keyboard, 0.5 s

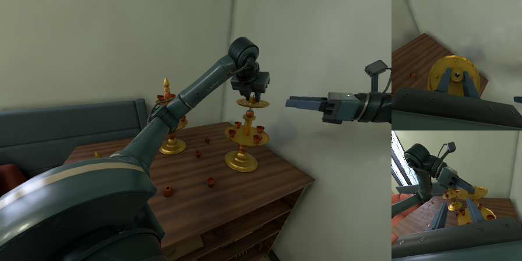R 289 103 386, -75 8 66, 66 0 75, 44. L 225 123 514, 48 69 54, 75 -1 -66, 27. Base. Head 49 27. Camera 443, 0 46 89, 100 0 0

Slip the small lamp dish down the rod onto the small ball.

L> a1 f27 x27
